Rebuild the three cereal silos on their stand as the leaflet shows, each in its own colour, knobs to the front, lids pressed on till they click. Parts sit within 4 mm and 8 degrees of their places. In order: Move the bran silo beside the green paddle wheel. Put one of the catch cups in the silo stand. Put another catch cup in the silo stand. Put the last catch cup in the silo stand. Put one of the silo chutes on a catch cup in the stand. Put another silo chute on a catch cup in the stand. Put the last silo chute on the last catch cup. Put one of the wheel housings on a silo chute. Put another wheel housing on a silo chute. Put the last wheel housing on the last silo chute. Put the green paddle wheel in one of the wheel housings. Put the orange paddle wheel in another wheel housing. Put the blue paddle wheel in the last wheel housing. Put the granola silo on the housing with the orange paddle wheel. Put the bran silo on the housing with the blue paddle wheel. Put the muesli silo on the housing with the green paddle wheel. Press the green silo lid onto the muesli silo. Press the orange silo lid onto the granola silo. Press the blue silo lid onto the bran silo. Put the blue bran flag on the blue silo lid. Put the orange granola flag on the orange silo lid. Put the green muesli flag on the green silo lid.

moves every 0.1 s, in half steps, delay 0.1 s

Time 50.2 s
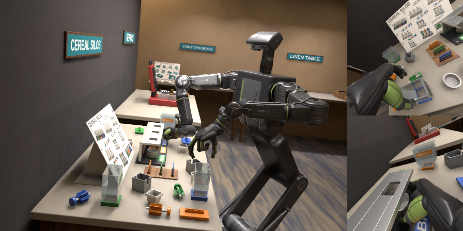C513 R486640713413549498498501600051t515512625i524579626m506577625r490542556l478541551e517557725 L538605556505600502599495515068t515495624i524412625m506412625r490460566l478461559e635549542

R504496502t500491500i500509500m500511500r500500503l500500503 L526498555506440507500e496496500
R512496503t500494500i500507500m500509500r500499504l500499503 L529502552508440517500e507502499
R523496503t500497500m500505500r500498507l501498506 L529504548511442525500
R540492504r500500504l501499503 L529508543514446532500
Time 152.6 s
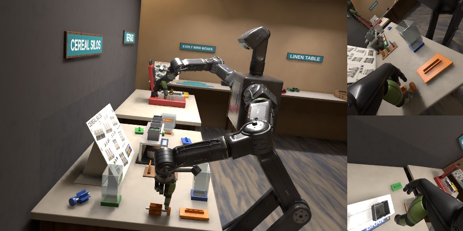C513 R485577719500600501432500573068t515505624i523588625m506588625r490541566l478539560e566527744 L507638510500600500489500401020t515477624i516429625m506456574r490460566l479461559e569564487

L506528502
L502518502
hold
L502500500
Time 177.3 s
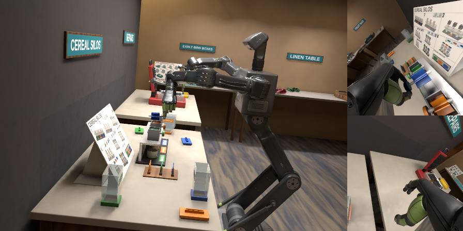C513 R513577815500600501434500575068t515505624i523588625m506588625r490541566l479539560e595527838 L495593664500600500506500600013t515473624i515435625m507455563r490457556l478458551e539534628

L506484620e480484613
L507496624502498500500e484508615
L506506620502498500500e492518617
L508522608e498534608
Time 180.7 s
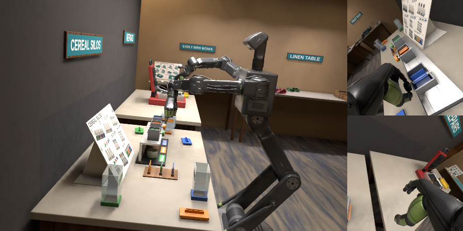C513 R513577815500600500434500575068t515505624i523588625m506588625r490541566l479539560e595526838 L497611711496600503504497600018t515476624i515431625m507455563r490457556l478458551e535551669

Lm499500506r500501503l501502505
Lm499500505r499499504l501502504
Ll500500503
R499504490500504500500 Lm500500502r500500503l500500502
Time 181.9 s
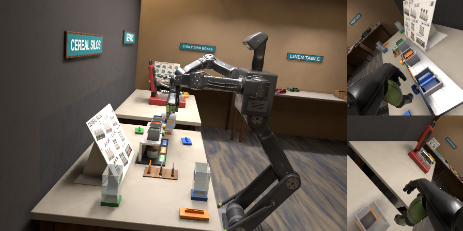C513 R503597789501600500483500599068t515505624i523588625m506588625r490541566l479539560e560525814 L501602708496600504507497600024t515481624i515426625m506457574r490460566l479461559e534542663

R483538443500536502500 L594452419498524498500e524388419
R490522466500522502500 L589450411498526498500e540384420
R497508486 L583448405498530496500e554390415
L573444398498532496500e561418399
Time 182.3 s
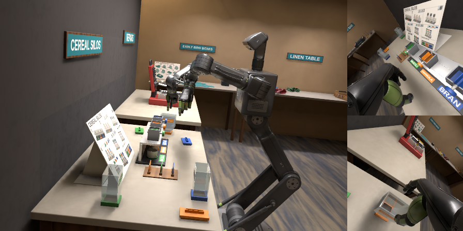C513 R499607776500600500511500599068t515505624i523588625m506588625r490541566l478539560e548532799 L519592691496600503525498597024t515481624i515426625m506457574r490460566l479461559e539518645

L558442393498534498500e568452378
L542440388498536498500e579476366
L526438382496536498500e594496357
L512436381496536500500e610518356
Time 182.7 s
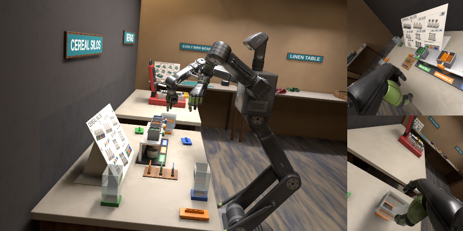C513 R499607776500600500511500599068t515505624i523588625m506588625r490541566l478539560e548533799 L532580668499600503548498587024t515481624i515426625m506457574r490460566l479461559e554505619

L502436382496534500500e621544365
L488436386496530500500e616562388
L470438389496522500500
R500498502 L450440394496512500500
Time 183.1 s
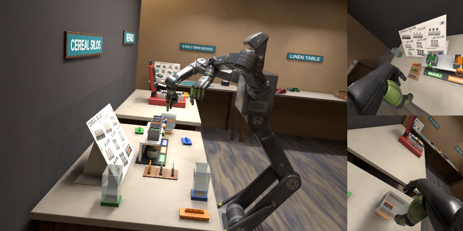C513 R499607776500600500511500599068t515505624i523588625m506588625r490541566l479539560e548533799 L533567642500600502569499573024t515481624i515426625m506457574r490460566l479461559e580514590

L433444401
L423448410
L420456422
L429466438
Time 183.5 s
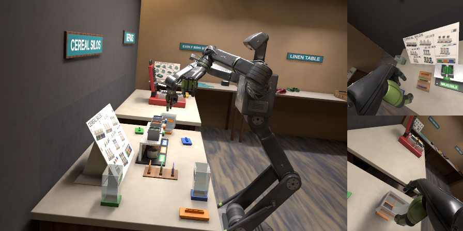C513 R498607776500600500511500599068t515505624i523588625m506588625r490541566l478539560e548533799 L519555620501600501573498568024t515481624i515426625m506457574r490460566l479461559e589523582

L450478459
L471486480
L488494495498500502500
hold
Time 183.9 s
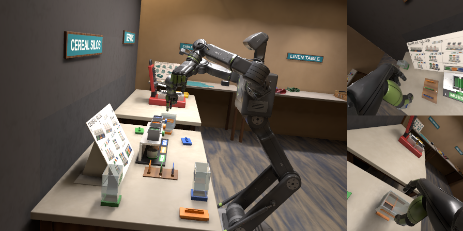C513 R498607776500600500511500599068t515505624i523588625m506588625r490541566l479539560e548533799 L508550610501600501573499569024t515481624i515426625m506457574r490460566l479461559e586522584

hold
hold
hold
L502496506
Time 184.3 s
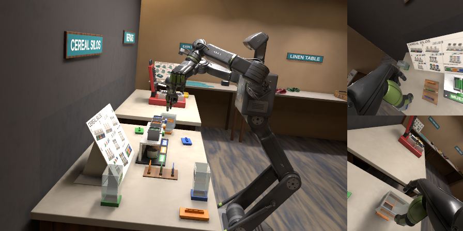C513 R498607776500600500511500599068t515505624i523588625m506588625r490541566l479539560e548533799 L507550610500600501573499568024t515481624i515426625m506457574r490460566l479461559e586522584

R502500504
L504496506
R502498504
hold
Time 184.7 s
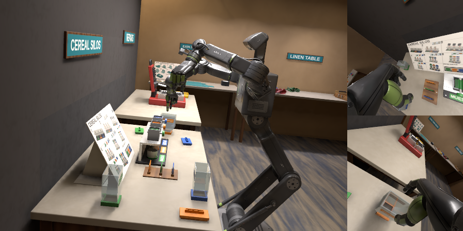C513 R498607776500600500511500599068t515505624i523588625m506588625r490541566l479539560e548533799 L507550611500600501573499568024t515481624i515426625m506457574r490460566l479461559e586521584

hold
R504516500500502500500t500502500i500499500m500498500
R508534500 L502498502
R508546500500502500500m500499500
R506546500
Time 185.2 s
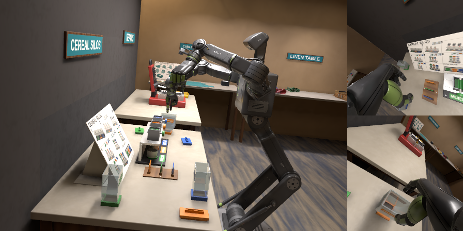C513 R499611776500600500512500599066t516506624i523587625m506587625r490541566l479539560e548535798 L507550611500600501573499568024t515481624i515426625m506457574r490460566l479461559e586521584

R506538500
R504526500
R502512502
hold
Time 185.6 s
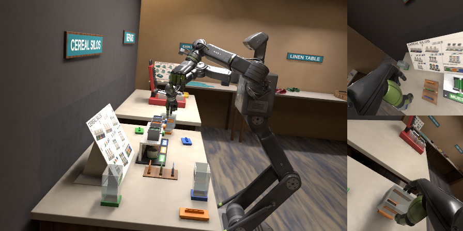C513 R500619775500600500513500599065t516507624i523587625m506587625r490541566l479539560e547540797 L507550611500600501573499568024t515481624i515426625m506457574r490460566l479461559e586521584

hold
Rt499506500i500495500m500495500
hold
Rt500505500i500495500m500495500
Rt500504500i500495500m500495500
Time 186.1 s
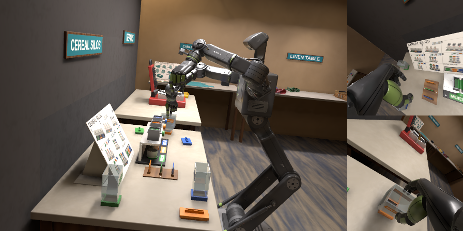C513 R499620776500600500513500599057t515511624i523583625m506583625r490541566l479539560e547540797 L507550611500600501573499568024t515481624i515426625m506457574r490460566l479461559e586521584

Rt500501500i500499500m500499500
Rt500508500i500498500m500497500r500500499l500500499
Rt501515499i500495500m500495499r500500497l501500497
Rt501518498i500492499m500492498
Rr500500497l501501497
R502488498t501517497i499490499m500490498r500500497l501500497
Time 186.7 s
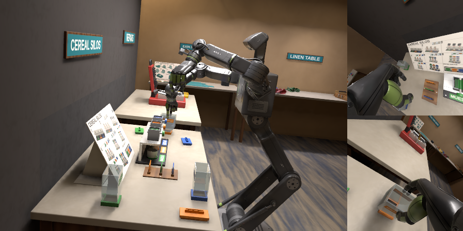C513 R499620776500600500513500599053t515514624i524582626m506582625r490541563l479539557e547540797 L507550611500600501573499568024t515481624i515426625m506457574r490460566l479461559e586521584

R499474490500494500500t501518497l500500498
R494448470500484500500r500500497l500500498
R493424448500474500500
R490408428500464500500r500501497l500501498e496444468
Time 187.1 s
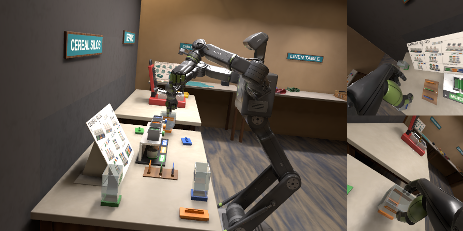C513 R499614772500600500507500600053t515514624i524581625m506582625r490541560l479540555e546537796 L507550611500600501573499568024t515481624i515426625m506457574r490460566l479461559e586521584

R488400417500458500500e496440458
R485396413498456500500e498444456
R485396413498454500500r499501499l500501498e502446456
R485400413500454500500e504448454
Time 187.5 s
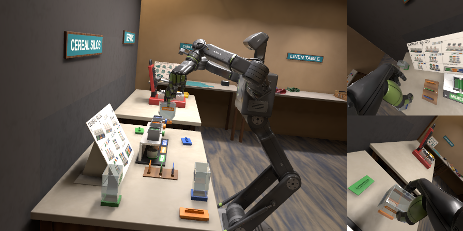C513 R496593755500600500477500597053t515514624i524581625m506582625r490541557l479541553e546524789 L507550610500600501573499569024t515481624i515426625m506457574r490460566l479461559e586521584

R485404411500454500500
R485418401498450500500
R482438391498444500500 L502498502
R480462381498438502500
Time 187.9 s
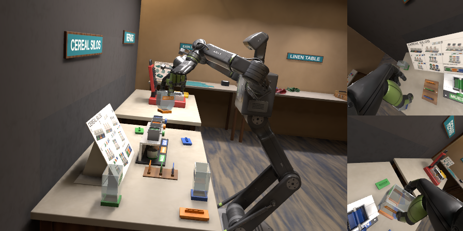C513 R492575737500600500449500586053t515514624i524581625m506582625r490542557l478541551e547514778 L507550611500600501573499568024t515481624i515426625m506457574r490460566l479461559e586521584

R479480373498434502500
R479496371498434500500
R479504369498434500500e482552433
R479512375498436502500e477582437
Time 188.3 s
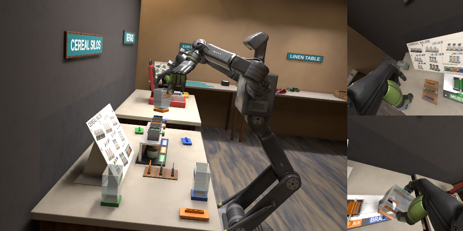C513 R487568706501600500412500547053t515514624i524581625m506582625r490542557l478541551e545514763 L507550611500600501573499569024t515481624i515426625m506457574r490460566l479461559e586521584

R482520389498442502500e487568437
R486520421498458502500e497540448
R493516450498474502500
R499508478498486502500
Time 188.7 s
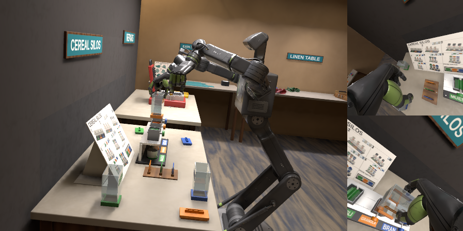C513 R483572682500600501400500508053t515514624i524581625m506582625r490542557l478541551e543527750 L507550610500600501573499569024t515481624i515426625m506457574r490460566l479461559e586521584

hold
hold
hold
R506510500500504500500
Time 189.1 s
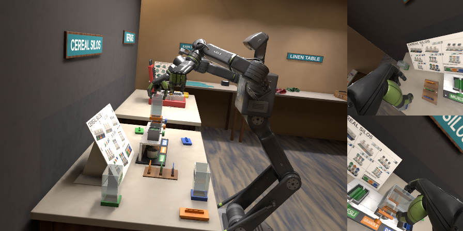C513 R482573679500600500400500501053t515514624i524581625m506582625r490542557l478541551e543528749 L507550611500600501573499568024t515481624i515426625m506457574r490460566l479461559e586521584

R510520497500508500500
R510518497
R506512502
R502512504
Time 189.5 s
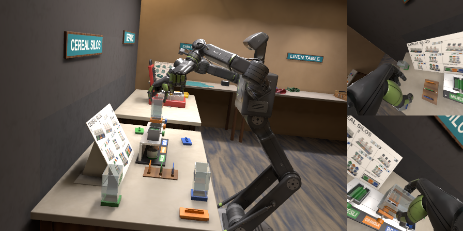C513 R483577678500600500400500505053t515514624i524581625m506582625r490542557l478541551e542530748 L507550610500600501573499568024t515481624i515426625m506457574r490460566l479461559e586521584

R502514506
R502512504
R502508502500500500500
hold
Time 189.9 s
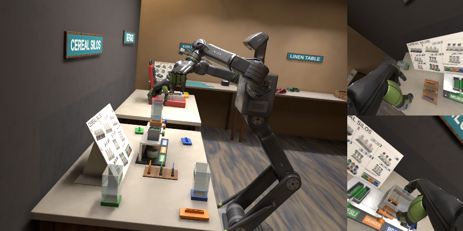C513 R484580678500600500400500505053t515514624i524581625m506582625r490542557l478541551e542531748 L507550611500600501573499569024t515481624i515426625m506457574r490460566l479461559e586521584

hold
hold
hold
hold
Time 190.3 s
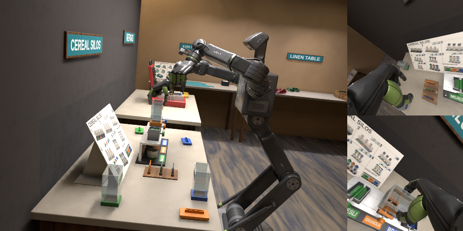C513 R483580678500600500400500505053t515513624i524581625m506581625r490542557l478541551e542532748 L507550611500600501573499569024t515481624i515426625m506457574r490460566l479461559e586521584

hold
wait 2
Lt500504501i501495501m500500506
Lt500514502i502485502m499497522
Lt500524500i505476500m498474543
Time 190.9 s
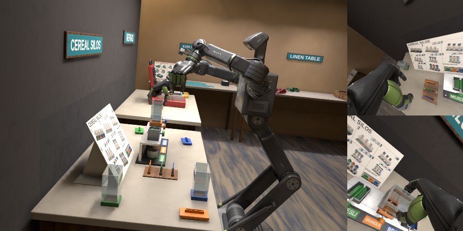C513 R483580678500600500400500505053t515513624i524581625m506581625r490542557l478541551e542532748 L507550611500600501573499569026t515482625i515424626m506457575r490460566l479461559e586521584

Lt501525498i506479499m498442543
Lt501518497i506485498m501442525
Li504492498m502467505
Lt500503499m502487499
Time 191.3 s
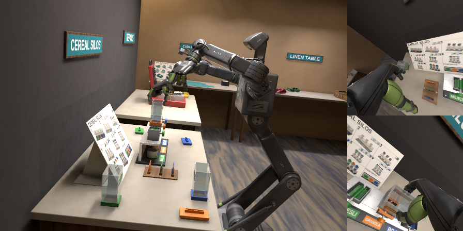C513 R483580678500600500400500505053t515513624i524581625m506581625r490542557l478541551e542532748 L507550611500600501573499568093t515509624i522397625m504406626r490460566l479461559e586521584

hold
R502500502t501513499i500494500m500494499r500501499 L504500500500502500500t500494501i500508501m500508500
Rt500504500i500498500m500498500r500501500 L507510490502508496500t500484501i500513501m500512500
Rt500499500i500501500m500501500r500499500 L515522473506516492500t500485501m500512500
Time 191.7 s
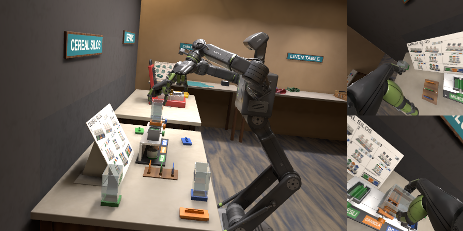C513 R483580678500600500400500505053t515513624i524581625m506581625r490542557l478541551e542532748 L507550611500600501573499568096t515512623i524395625m506394625r490460566l479461559e586521584

Rt500497500i500503500m500503500r500499500 L525544449511526487500t500493500i500505498m500505500
R504500502t500494500i500505500m500505500r500499501l500500501 L536562428513534487500t500496500i500500499m500505500
Rt500493500i500506500m500506500r500499502l500499501 L542572416515540487500m501500500
R502492504t500496500i500503500m500503500r500499506l501498505 L545576413516542491500t500491500i500502500m500503500r500500499
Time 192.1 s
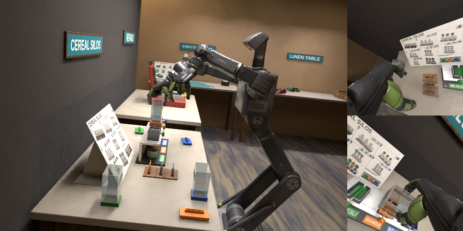C513 R483581678500600500400500505058t515511624i524584625m506584625r490542556l478541551e542532748 L511558603508599506582490556074t515497624i523409625m506408625r490460566l479461559e595533578

R500484504500500500500r500499505l501499504 L548576415512540497500t500499500i501500500m500501500r500499500
R502474506 L548576415508536504500t500493500i500504500m500505500r500500499l500500499
R505454510r500500502l500500502 L548576415504532508500t500503500i500502500m500501500r500500501l500501500e560574503
R507436522r500500502 L550576415501530510500i500502500e552568507
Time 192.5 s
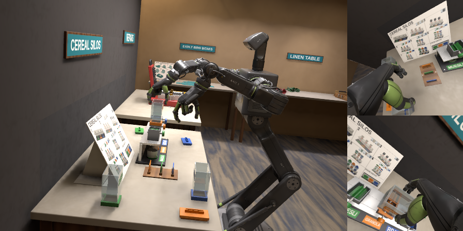C513 R484578678500600500400500505068t515505624i524588625m506588625r490540562l479540556e542530748 L522577581516598514595481524066t515491624i524410625m506411625r490460566l479461559e610550575

R513434547r500500502l500500502 L550576417495526512500l500500501e551566513
R518446575r500500502l500500502 L550576417489522515500
R522468603r500500502 L546572423487518515500r500500499
R526490621500500498500 L543564434485514513500
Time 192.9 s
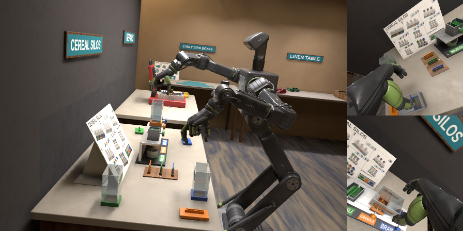C513 R485567685499600500400499505068t515505624i524588625m506588625r490540564l478540558e542523758 L530593565510599511599489507067t515494624i524412625m506411625r490460567l479461560e621564578

R529504629l501500501 L531544452487510511500
R531510629 L520526469490506507500
R531512627 L511512485494502504500
R529512627l500499500
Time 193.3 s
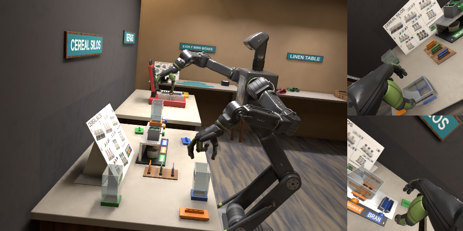C513 R491565714500600500400500505068t515505624i524588625m506588625r490540566l479540559e546522786 L537606551501600501600499497068t515494624i524412625m506411625r490460566l478461560e627570581

R529512629
R531512629
R531512629
R529512627
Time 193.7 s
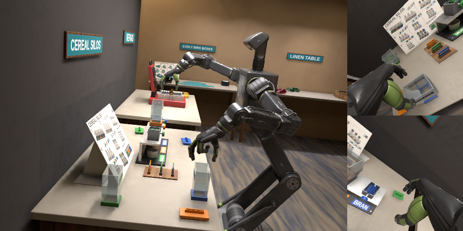C513 R497568742500600500400500505068t515505624i524588625m506588625r490540566l479539559e557526811 L537607550500600500600500497068t515494624i524412625m506411625r490460566l478461560e628571581

R529512627500500498500
R529510627
R529510629
R529510627
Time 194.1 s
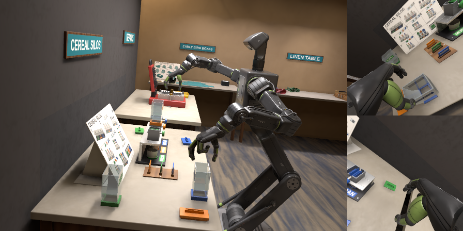C513 R503571766500600500400500505068t515505624i524588625m506588625r490540566l479539559e575533830 L537606550500600500600500497068t515494624i524412625m506411625r490460566l478461560e628571581

R531512627
R529512625
R526514619
R524514603
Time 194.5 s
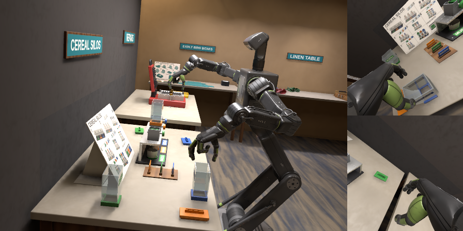C513 R510574798500600500400500505068t515505624i524588625m506588625r490540566l479539559e596539840 L538606550500600500600500497068t515494624i524412625m506411625r490460566l478461560e628571581

R516514573
R508510542
R503506518
hold
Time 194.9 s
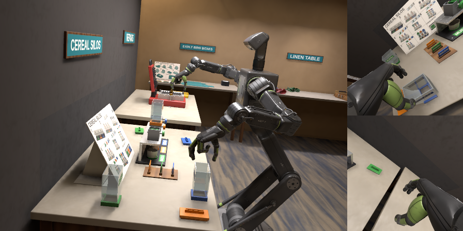C513 R513577814500600500400500505068t515505624i524588625m506588625r490540566l479539559e607542843 L538606550500600500600500497068t515494624i524412625m506411625r490460566l478461560e628571581

hold
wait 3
L500498500
hold
hold
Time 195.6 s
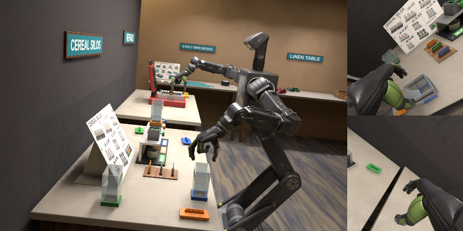C513 R513577815500600501400500505068t515505624i524588625m506588625r490540566l479539559e607542843 L538606550500600500600500497068t515494624i524412625m506411625r490460566l478461560e627571581

Lt500499500i500501500m500501500
L502508504t500496500i500502500m500502500l500500499
L503520510t500492500i500504500m500504500r500500498l500500498e504514506
L505534512t499500500i500501500m500501500r500500501l501500500e506518508
L503542512r500500501e508516508
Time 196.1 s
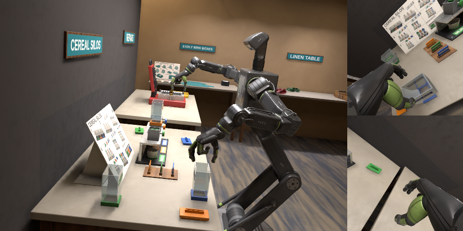C513 R513577815500600501400500505068t515505624i524588625m506588625r490540566l479539559e607542843 L538609551500600500600500497062t515490624i524414625m506413625r490460565l478461559e628572582

L502542508t500504500e506512506
L502534504e502510504
L500524502e498508502
L500516500
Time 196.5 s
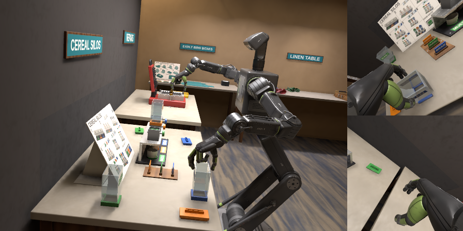C513 R513577815500600501400500505068t515505624i524588625m506588625r490540566l479539559e607542843 L538618553500600500600500497064t515493625i524414625m506413625r490460566l479461560e629575583

L502506500
hold
hold
Lt500495500i500505500m500505500
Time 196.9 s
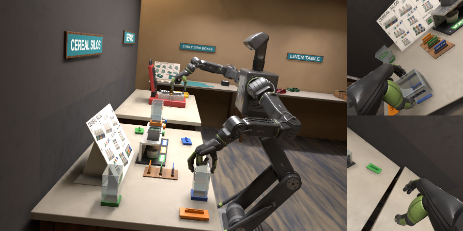C513 R513577815500600501400500505068t515505624i524588625m506588625r490540566l479539559e607542843 L538620553500600500600500497064t515493625i524414625m506413625r490460566l479461560e629575583

hold
Li500505500m500505500
Lt500496500i500505500m500505500
Lt500498500i500501500m500501500
Lt500491499i499503499m500503499r500500498l500500498
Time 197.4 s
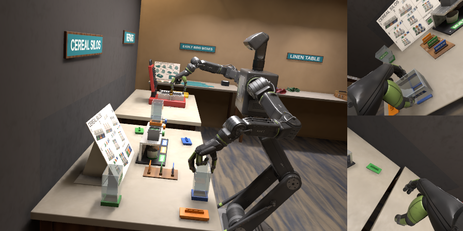C513 R513577815500600501400500505068t515505624i524588625m506588625r490540566l479539559e607542843 L538620553500600500600500497055t515489625i524419625m506419626r490460566l479461560e629575583

Lt501484498i499506499m500506498r500500497l500500497
Lt501482498i499508500m500508499r500500497
L500492502t501482498i500510500m500510499r500500497l501500497
L498480504m500510498r500500497
